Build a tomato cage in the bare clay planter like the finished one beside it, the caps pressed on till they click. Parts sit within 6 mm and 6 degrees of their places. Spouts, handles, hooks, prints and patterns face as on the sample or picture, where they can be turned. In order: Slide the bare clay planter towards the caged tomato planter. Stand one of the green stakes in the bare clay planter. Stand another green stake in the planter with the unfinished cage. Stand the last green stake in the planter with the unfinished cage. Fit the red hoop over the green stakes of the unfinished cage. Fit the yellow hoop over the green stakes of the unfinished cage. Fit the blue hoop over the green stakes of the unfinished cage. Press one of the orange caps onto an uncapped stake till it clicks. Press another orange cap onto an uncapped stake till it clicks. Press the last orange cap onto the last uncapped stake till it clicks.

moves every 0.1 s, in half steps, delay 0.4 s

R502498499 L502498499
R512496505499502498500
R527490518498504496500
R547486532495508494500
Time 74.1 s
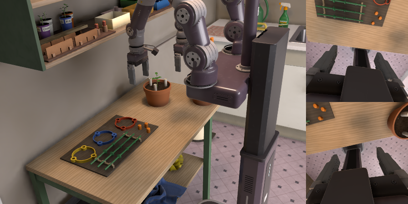C528 R532664644500600500554500584094e559542633 L479653590500600500556500583094e512540563

R568482542491512491500
R585484545491516491500
R594490541492520493500
R598494532495524494500
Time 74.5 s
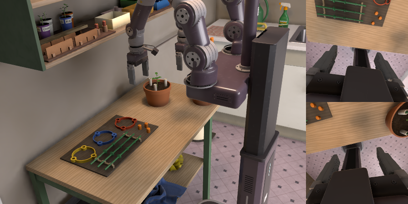C528 R535663647502600499556500583094e560542634 L479653590501600500556500583094e512540563

R598494527496526496500
R599492525496528497500
R599490525499528498500
R598486527502526499500
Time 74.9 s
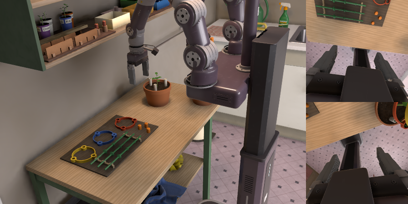C528 R553660657506599491566503575094e570539640 L479653590501600500556500583094e512540563

R596480528504526500500e559490484
R595476529506526499500e552490474
R595472529508524498500
R593470530513520498500
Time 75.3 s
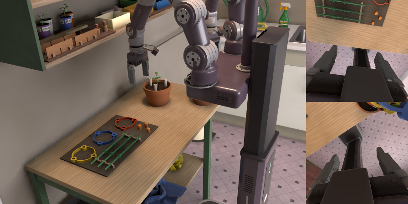C528 R574659663503599487580505560094e582538643 L479653590501600500556500583094e511540563

R588470530514516497500
R571474523512512496500
R553480516508508498500
R533488508505504497500
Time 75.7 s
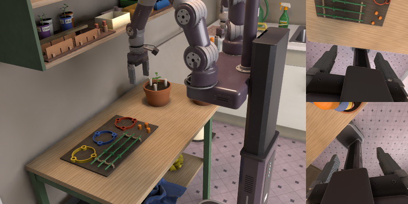C528 R594653669499600492589504545094e593536640 L479653590501600500555500583094e512541563

R515494504
hold
hold
hold
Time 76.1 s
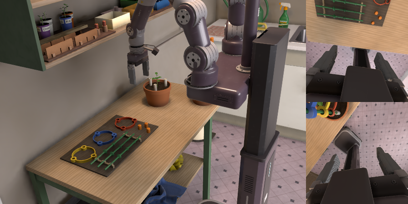C528 R608649674499600499593501537094e598534635 L479653590501600500555500583094e512541563

hold
hold
R500498496
hold
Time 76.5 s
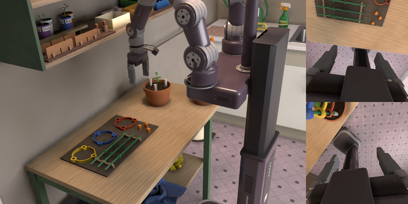C528 R609648674500600500593500537094e598534635 L479653590501600500555500583094e512541563

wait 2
B500499494
B500495480
B500490462
B499487448
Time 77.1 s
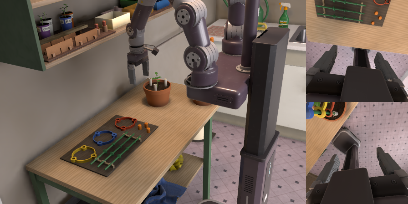C528 R609648674500600500593500537094e598534634 L479653590501600500556500583094e512541563

B499486443
B499487447
B500490459
B500495477
